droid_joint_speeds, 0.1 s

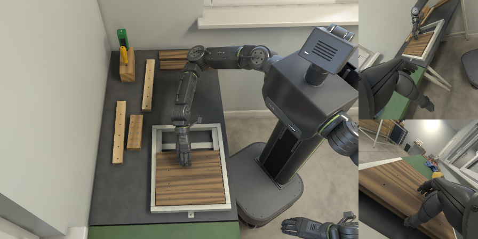R joints 40 57 -59 109 87 -39 -26, 467 -134 830, 4 25 -97, 49 84 24, 71, tips 13 -3 104, 18 81 105, 4 81 105, -11 81 102, -23 80 90. L joints 115 108 -112 128 109 -67 -43, 331 342 956, 0 0 -100, -50 87 0, 81, tips 13 10 103, 18 -89 104, 3 -90 105, -11 -90 102, -24 -88 86. Torso joints 686. Base. Camera 792 322 1993, -28 -46 -84, -85 53 0

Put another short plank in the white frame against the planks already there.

[0.00, 0.02, 0.02, 0.02, 0.01, -0.01, 0.00, 0.13, 0.000, 0.000, 0.000, 0.000, 0.000, 0.000, 0.000, 0.000, 0.000, 0.000, 0.000, 0.000, 0.000, 0.000, 0.000, 0.00, 0.00, 0.00, 0.00, 0.00, 0.00, 0.00, 0.00, 0.000, 0.000, 0.000, 0.000, 0.000, 0.000, 0.000, 0.000, 0.000, 0.000, 0.000, 0.000, 0.000, 0.000, 0.000, 0.000, 0.000, 0.000, 0.00]
